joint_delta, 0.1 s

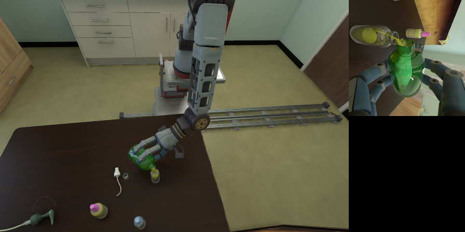R joints 7 43 120 71 -56 -24, 820 -262 109, 33 -82 -46, 26 -39 88, 56, tips 19 -36 146, 18 35 146, -18 36 146, -18 -37 146. Torso joints 429. Camera 1097 -205 701, -61 11 -78, 12 99 5

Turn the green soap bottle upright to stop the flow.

R500500500500500500485t500527493i500462486m500462487r500539487
